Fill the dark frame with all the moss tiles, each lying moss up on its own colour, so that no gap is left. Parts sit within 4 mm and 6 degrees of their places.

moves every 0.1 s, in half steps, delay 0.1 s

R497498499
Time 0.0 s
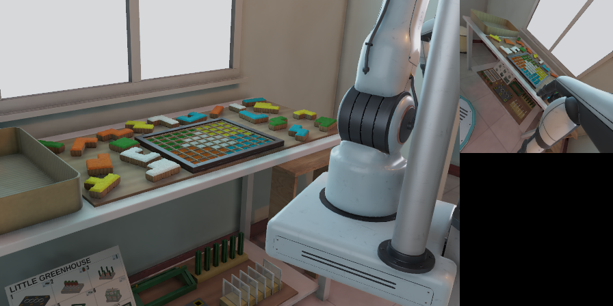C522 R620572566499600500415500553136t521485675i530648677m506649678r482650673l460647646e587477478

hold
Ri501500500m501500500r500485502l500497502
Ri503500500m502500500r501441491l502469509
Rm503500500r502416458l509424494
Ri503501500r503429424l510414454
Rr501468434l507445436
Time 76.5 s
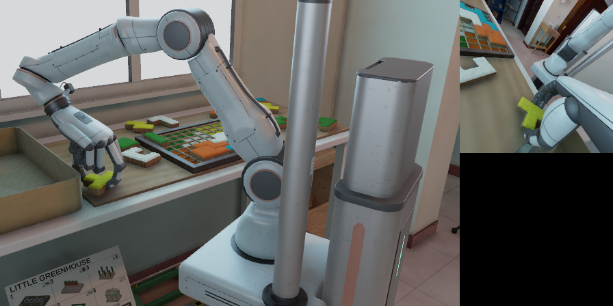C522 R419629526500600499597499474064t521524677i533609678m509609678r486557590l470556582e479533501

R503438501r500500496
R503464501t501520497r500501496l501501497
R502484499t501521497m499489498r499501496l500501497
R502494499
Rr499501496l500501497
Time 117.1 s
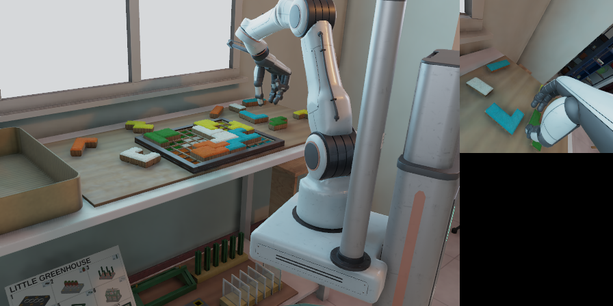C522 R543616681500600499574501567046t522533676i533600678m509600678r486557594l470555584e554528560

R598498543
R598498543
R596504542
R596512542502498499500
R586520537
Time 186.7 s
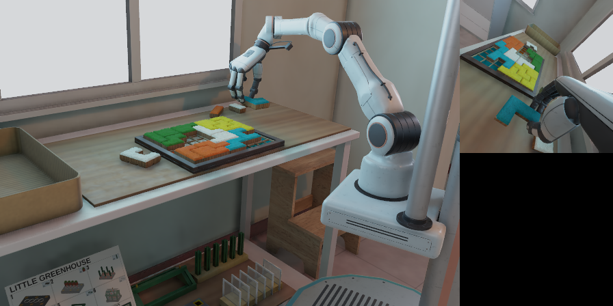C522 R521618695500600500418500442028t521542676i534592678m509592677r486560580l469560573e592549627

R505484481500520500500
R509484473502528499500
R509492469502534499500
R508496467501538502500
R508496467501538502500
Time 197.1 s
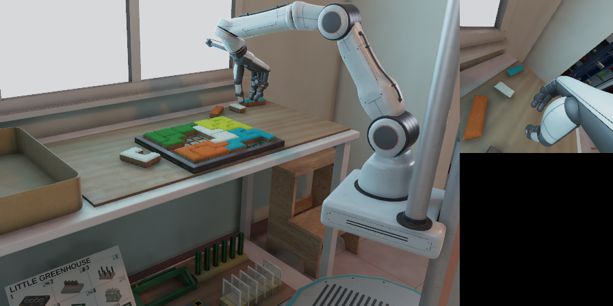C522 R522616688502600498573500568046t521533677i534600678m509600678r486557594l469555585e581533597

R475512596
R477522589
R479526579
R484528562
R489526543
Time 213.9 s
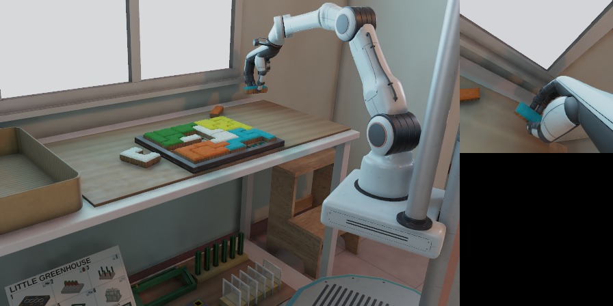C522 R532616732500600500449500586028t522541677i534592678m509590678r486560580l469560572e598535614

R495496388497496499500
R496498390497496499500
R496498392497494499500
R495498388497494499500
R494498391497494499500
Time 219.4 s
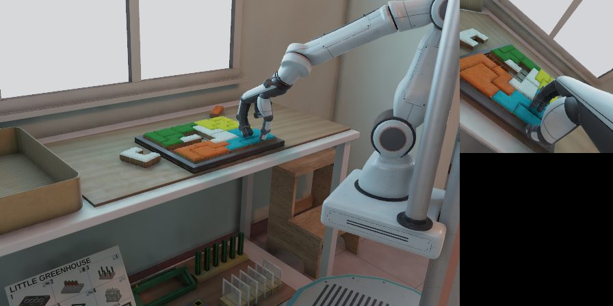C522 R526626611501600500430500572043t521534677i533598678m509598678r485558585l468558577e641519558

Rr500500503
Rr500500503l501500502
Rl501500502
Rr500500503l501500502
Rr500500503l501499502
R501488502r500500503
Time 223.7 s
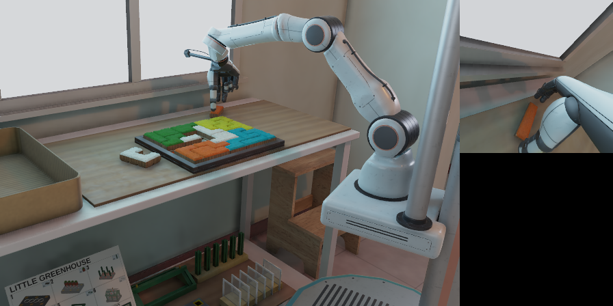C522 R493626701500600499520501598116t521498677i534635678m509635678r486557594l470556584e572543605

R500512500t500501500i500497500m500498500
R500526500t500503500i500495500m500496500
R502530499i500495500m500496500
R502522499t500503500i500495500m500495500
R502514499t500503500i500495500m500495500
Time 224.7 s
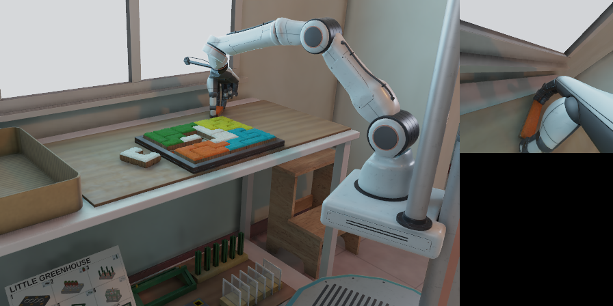C522 R493633701500600499520501598102t521501677i534625678m509624678r486557594l470556584e571545606

R501488497t500514500i499493500m500497499r500500496l500500497
R502476499t501522500i499490500m500493499l501500496
R502450499i499490500m500491499r500500496l501501496
R502430499t501521500i499487500m500488499r500500496l501501496
R502436499r500500496
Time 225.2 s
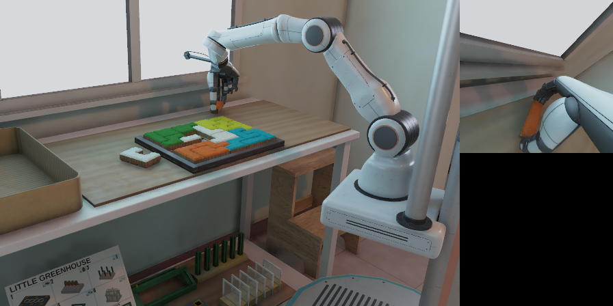C522 R493625701500600499520501598099t521505677i534624678m509624678r486557589l470556580e572544605

R502460499r500501496l501501497
R502486499r500501496l500501497
hold
Rm500490499r500501496l500501497
hold
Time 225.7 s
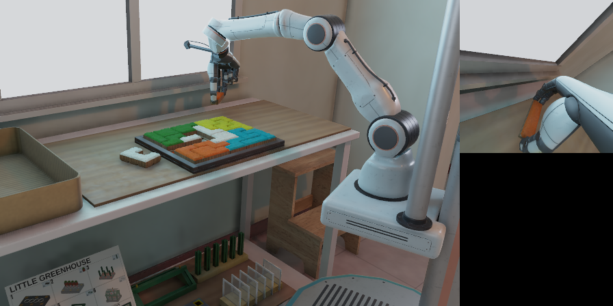C522 R493618701500600499520501598098t521504677i533623678m509624678r486558584l469558576e572543604

Rr500501497l500501497
Rr499502498l500501498
R500498500
hold
Rt500521500r500502499
hold
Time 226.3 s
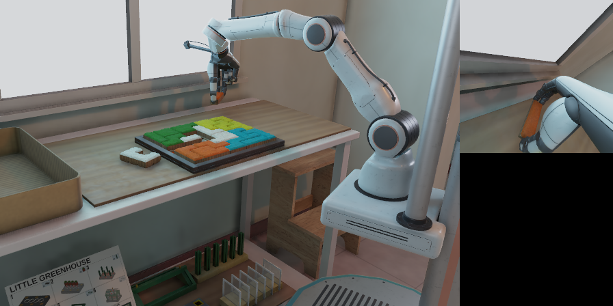C522 R493618701500600499520501598098t521504677i533623678m509624678r486561579l469559572e572543604

hold
R499490486500492500500
R497482469500480500500
R493484454502470499500
R490492446502466499500
R488498442500462500500
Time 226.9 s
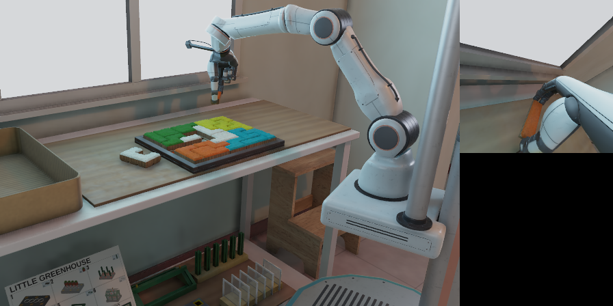C522 R492616694501600500504500600098t521504677i533623678m509624678r486561579l469559572e576538600

R488498442499462503500
R489498444499462503500
R489498444498462501500
R489496444498462501500
R490496442498462501500
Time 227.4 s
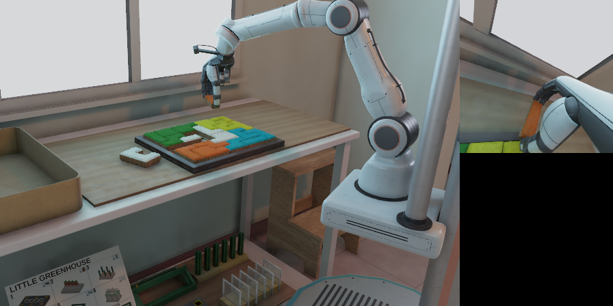C522 R488616679501600500468500595098t521504677i534623678m509624678r486561579l469559572e585529591

R490496442498462501500
R488498442498462501500
R489498444499462503500
R489498444499464503500
R489498444498464501500
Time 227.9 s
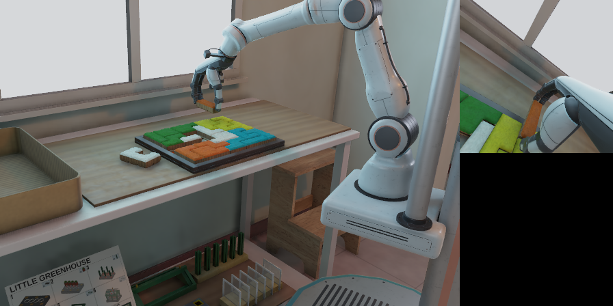C522 R485616663501600501436500577098t521504677i534623678m509624678r486561579l469559572e592524585

R489498444498462501500
R489496444498462501500
R488498442496462501500
R488498442496462501500
R489498444498462501500
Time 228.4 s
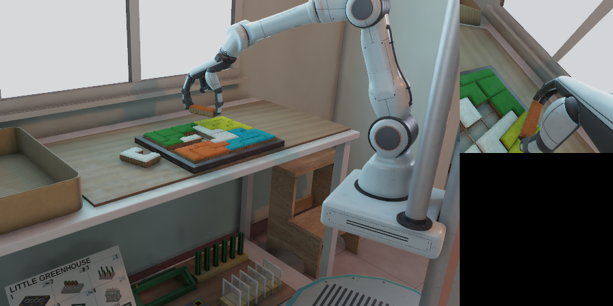C522 R481616647501600501413500549098t521504677i534623678m509624678r486561579l469559572e596522582

R489496444498462501500
R489498444496462501500
R488498442496462501500
R488498442496462500500
R488498442497462499500
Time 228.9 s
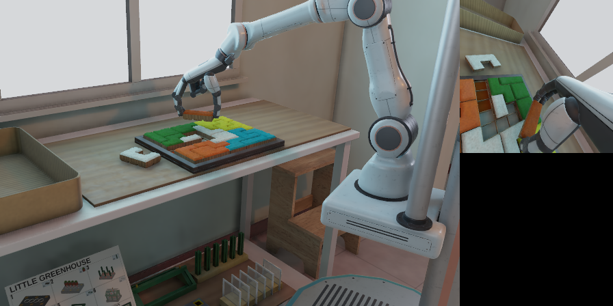C522 R478616632500600501401500514098t521504677i534623678m509624678r486561579l469559572e596522581

R487498445498462501500
R486498443496462501500
R488498442496462501500
R488498442497460499500
R488496442497460499500
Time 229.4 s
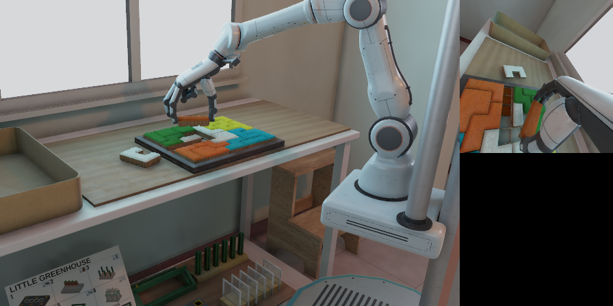C522 R474616616500600501402500478098t521504677i534623678m509624678r486561579l469559572e593523581

R488498442498462501500
R488498442496462501500t502521500i500489500
R488506442496462500500
R488514447497464499500
R491518456497470499500
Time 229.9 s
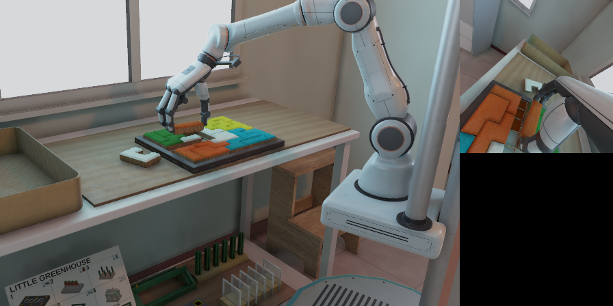C522 R471617600500600501417500445098t522504677i534623678m509624678r486561579l469559572e587525581

R495518465498478501500
R497516482498488501500
R500512494
R502510499
R503506501
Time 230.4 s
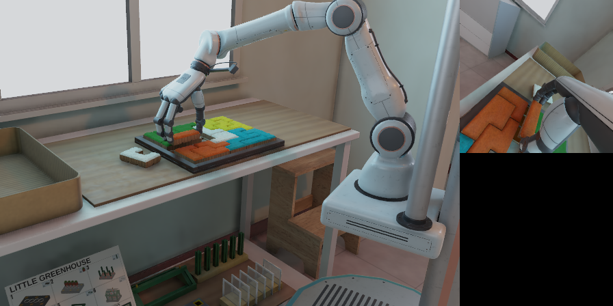C522 R469622594500600500425500433098t522504677i534623678m509624678r486561579l469559572e582528582

hold
R503498501
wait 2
R502498499
hold
R503504501
R503510501500502500500
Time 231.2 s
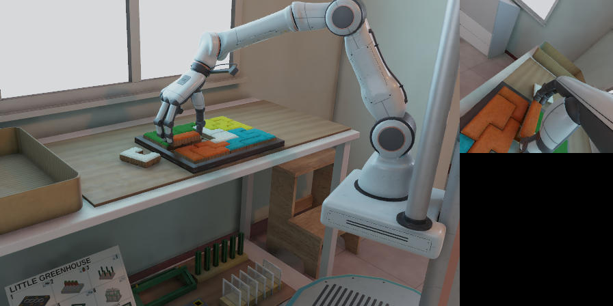C522 R469623594500600500425500433098t522504677i534623678m509624678r486561579l469559572e582528582

R503512501
R502508499
R503506501
R503506501
R503504501
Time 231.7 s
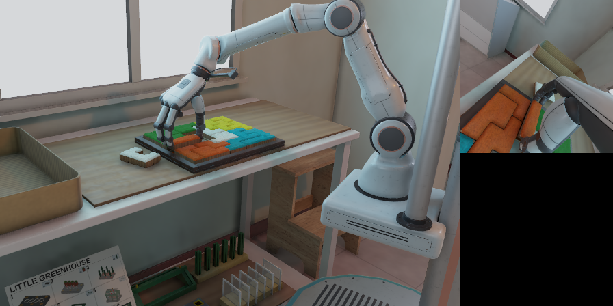C522 R469626594500600500425500434098t522504677i534623678m509624678r486561579l469559572e581528583

R502500499
hold
hold
R503504501
R505510502
R505512502
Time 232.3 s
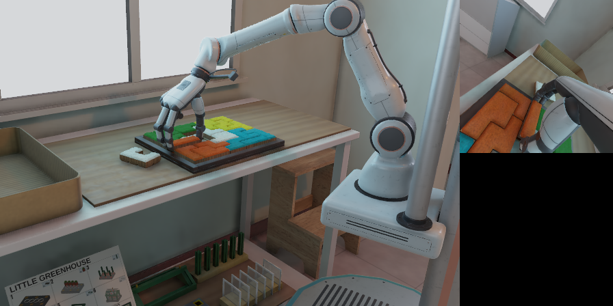C522 R469627594500600500425500434098t522504677i534623678m509624678r486561579l469559572e581529583

R503510501
R503508501
R502504499t500516501i499492500m500492500
R499500498t500505500i500497500m500497500
R499500496t500499500i500501500m500501500
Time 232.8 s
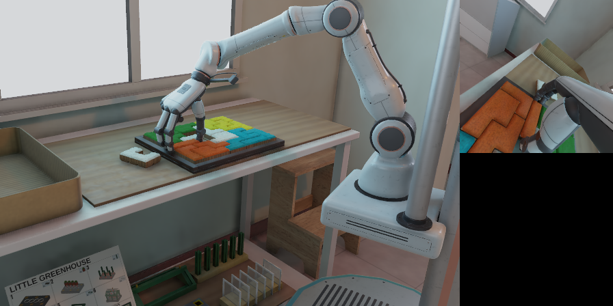C522 R469630594500600500425500434099t522503677i534623678m509623678r486561579l469559572e580529583

Rt500499500i500502500m500502500
Rt500499500i500503500m500503500
R502500499t500499500i500503500m500503500
Rt500496500i500506500m500508500r500499502l500499502
Ri500506500m500510500
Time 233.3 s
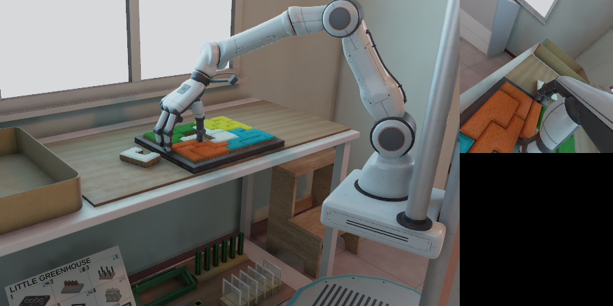C522 R469630594500600500425500434104t522500677i534627678m509625677r486561579l469559572e580529583

Rt500498500m500510500r500497508l501497507
R502492499t500502500m500507500r500498505l501498504
R502480499t500503500i499501500m500505501r500498509l501498508
R499464498m500500501r500499507
R497454497500498500500i500499500m500499500r500499507l501499506
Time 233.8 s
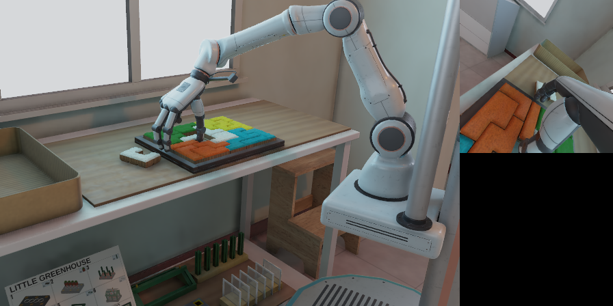C522 R469627594500600500425500434114t522500677i534632678m509637678r486558589l469556580e580529583

R488454492500496500500t499506500i500493500m500492500
R480460486500494500500t499512500i500488500m500488500
R470468479500492500500t500512500i500488500m500488500
R465478477500490500500t500512500i500488500m500488500
R461486472500488500500t500511500i500488500m500488500
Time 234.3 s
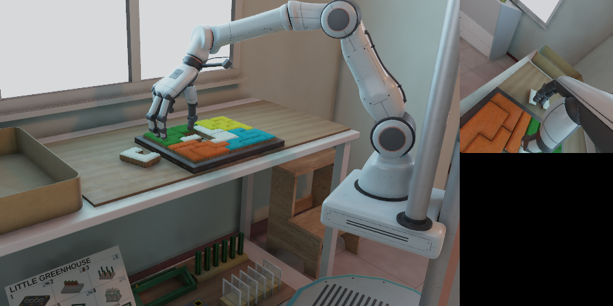C522 R463617590500600500429500430089t521511677i534620678m509624678r486557594l470555585e578530582

R460494470500488500500t500510500i500488500m500488500
R459496471498488501500t500509500i500488500m500488500
R459498471499490503500t500509500i500494500m500488500
R459498473501490502500t500509500i500495500m500494500
R459498471501488502500t500508500i500496500m500495500
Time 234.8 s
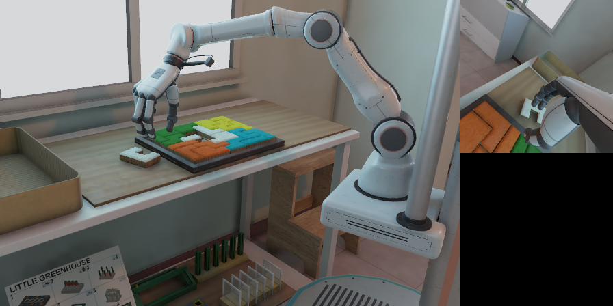C522 R451616582500600500437500423056t521527677i534604678m509605678r486557594l470555585e567537582

R459506471498488501500t500503500i500497500m500496500
R461516472498490501500t500499500i500499500m500499500
R465522477499490503500t500504499i500497499m500497499r500500498l500501499
R469524480499492503500t500499500i500499500m500499500r499500500l500501500
R476524483501494502500t500504500i500498500m500497500r500500499l500500499
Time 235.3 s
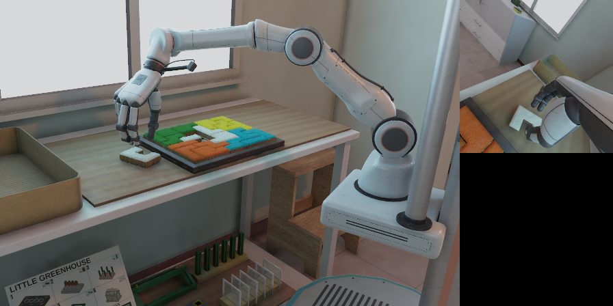C522 R440620575500600500445500416046t521533676i534599678m509601678r486557593l470556584e555549582

R485524489501496502500t500499500i500502500m500501500r500500501l501500500
R494518496t500501500i500501500m500501500l501500500
R498512501498498501500m500501500
R501504502l500500501
R503502501
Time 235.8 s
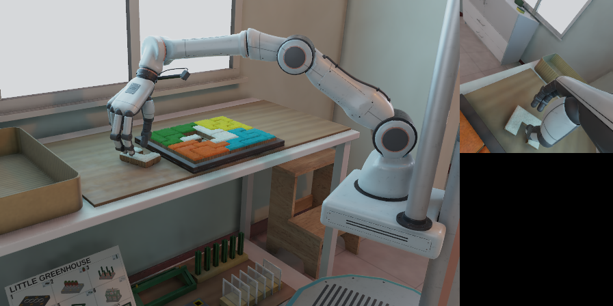C522 R436625573500600500448500414046t521533676i534600678m509600678r486557594l470556584e550555582

hold
hold
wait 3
R503496501
hold
hold
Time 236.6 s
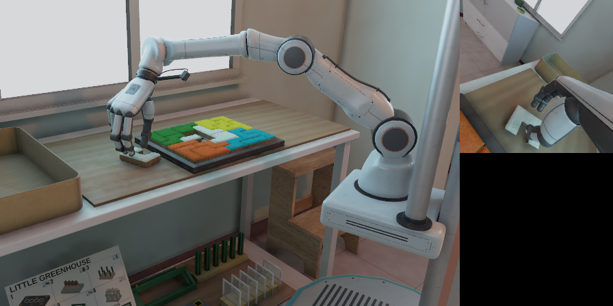C522 R436626573500600500448500414046t521533676i534600678m509600678r486557594l470556585e550556582

R503510501m500499500
R503522501t500504500i500496500m500495500
R503526501
R502520499t500504500i500495500m500495500
R502512499t500504500i500495500m500495500
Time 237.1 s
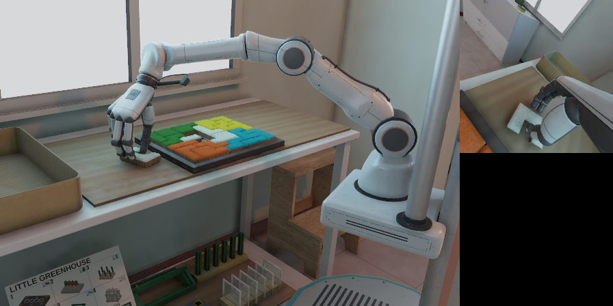C522 R436630573500600500448500414038t521537676i534596678m509596678r486557594l470556585e550556582

R503506501m500495500
Rt500503500i500495500m500495500
R503498501t500499500i500495500m500499500
Rt500501500i500499500m500499500
Rt501508498i499498499m500497498r500500498l500500498
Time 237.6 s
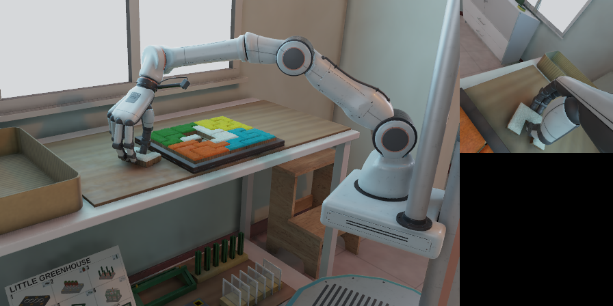C522 R436632573500600500448500414032t521538677i534590678m509591678r486557594l470556585e549556582

Rt501517496i499495498m500493497r500500496l501500496
Rt502521494i499492497m499491496r500500496
R503488501t501519495r500500496l501501496
R503474501i499491498m499490497r500500496l501501496
R503446501r500500496
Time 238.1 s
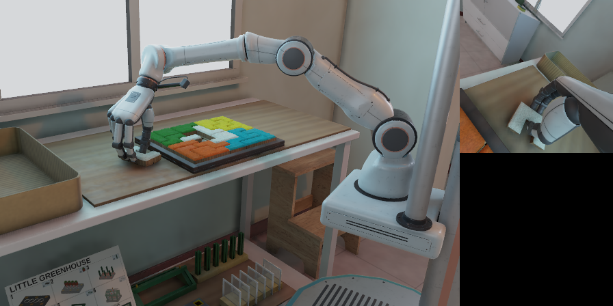C522 R436631573500600500448500414028t522541676i534591677m508590677r486557589l470556580e549556582

R504430500r500501496l500501497
R504438499r500501496l500501497
R502462499
R502484499r499501496l500501497
R503494501
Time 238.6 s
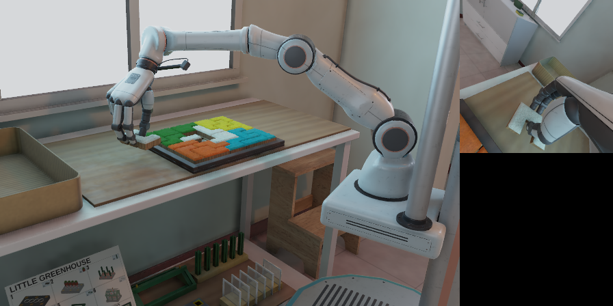C522 R436618573500600500448500414028t521541676i534590678m508590678r486558583l470558575e550555582

hold
Rr500502498l500501499
R503496501500502500500
R509490505500510500500
R513486510500520500500t501519495r499502499
R517486515501528502500
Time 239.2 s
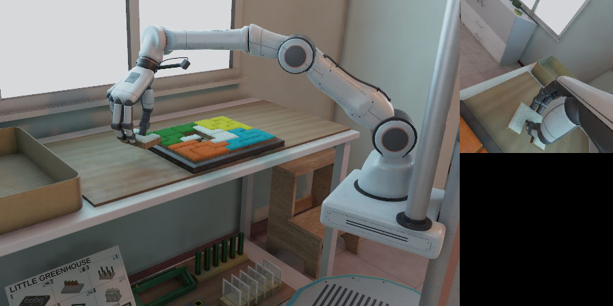C522 R437617573501600500446500416028t521541676i534590678m508590678r486560580l469560573e551554581

R519494516501534502500
R522496517501536502500
R519496516501534502500
R513496510500522500500
hold
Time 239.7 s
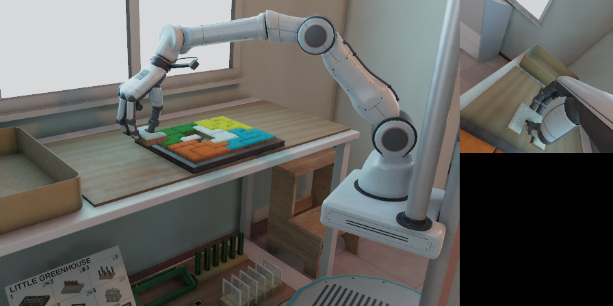C522 R441616577500600500422500437028t521541676i534590678m508590678r485561579l469560573e564540579

hold
hold
R512498508503514501500
R519498516503530501500
R522494517501536502500
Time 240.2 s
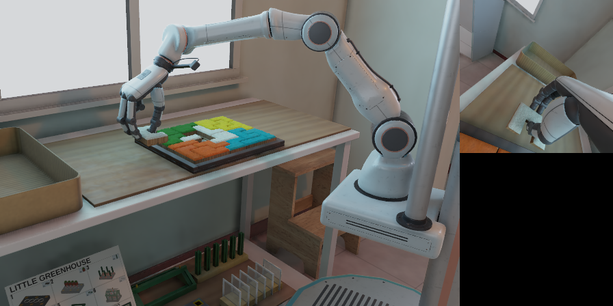C522 R442616578501600500418501443028t521541676i534590678m508590678r485561579l469560573e566537578

R520496518500538500500
R520496518500538500500
R520496518501536502500
R522496517503536501500
R522498517502536499500
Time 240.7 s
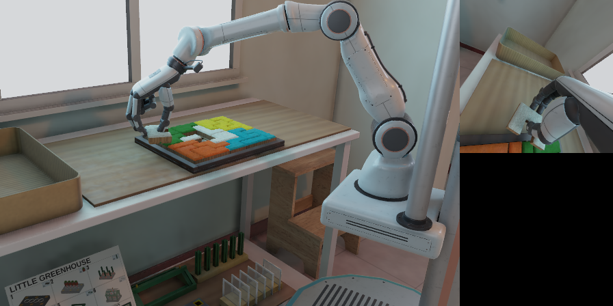C522 R447616583500600499403500475028t521541676i534590678m508590678r485561579l469560573e577529575

R519498516502536499500
R519496516502536499500
R519496516502536499500
R520498518502538499500
R520498518502538499500
